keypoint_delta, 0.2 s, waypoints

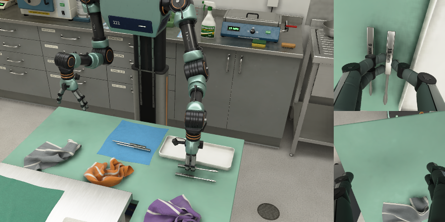R -456 926 1469, 0 100 0, 94 0 -35, 126, tips 0 -75 146, 12 74 147, -12 74 147. L 112 1000 1112, 0 100 -1, 21 1 98, 7, tips 0 11 145, 12 -13 147, -12 -14 146. Base. Camera 1884, 1 55 84, 100 -1 0

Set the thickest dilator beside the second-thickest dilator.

R500500500 L500501500498501493501501507t500480490i500517493m500516493 B500500500
